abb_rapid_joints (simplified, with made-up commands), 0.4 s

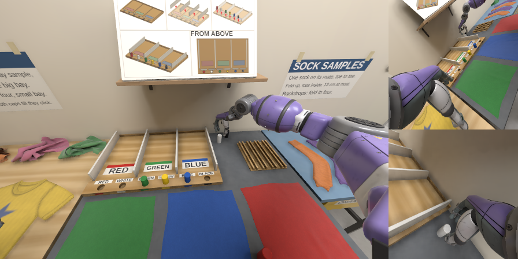R joints 89 66 -64 79 72 -50 11, 598 -427 77, 0 -1 -100, 100 4 0, 39, tips 15 20 125, 24 73 126, 7 74 126, -10 40 66. L joints 56 99 -26 123 114 -53 -27, 400 300 202, 0 0 -100, -64 77 0, 96, tips 15 12 123, 21 -106 124, 4 -106 125, -13 -107 122. Torso joints 398. Base. Head -28 36. Camera 174 -41 494, 71 -38 -59, -47 -88 0
T_ROB_R: MoveAbsJ [89.0,66.5,-64.3,79.2,72.3,-49.6,10.6], v10, fine, tool0;
T_ROB_R: g_MoveTo 38.7;
T_ROB_R: Set_thumb [15.1,19.7,125.0];
T_ROB_R: Set_index [24.2,73.4,125.9];
T_ROB_R: Set_middle [6.7,73.6,125.5];
T_ROB_R: Set_ring [-9.9,40.0,65.8];
T_ROB_L: MoveAbsJ [56.4,99.3,-25.7,123.0,114.2,-53.3,-27.3], v10, fine, tool0;
T_ROB_L: g_MoveTo 96.0;
T_ROB_L: Set_thumb [15.0,12.0,123.1];
T_ROB_L: Set_index [21.1,-105.7,124.2];
T_ROB_L: Set_middle [4.0,-106.2,125.3];
T_ROB_L: Set_ring [-12.5,-106.9,121.5];
Set_torso [398.5];
Set_base [0.0,0.0,0.0];
Set_head [-27.9,36.1];

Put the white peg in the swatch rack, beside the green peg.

T_ROB_R: MoveAbsJ [87.8,65.9,-64.3,78.2,72.4,-47.8,10.2], v30, fine, tool0;
T_ROB_R: g_MoveTo 39.2;
T_ROB_R: Set_thumb [14.4,19.2,125.0];
T_ROB_R: Set_ring [-9.9,40.3,65.4];
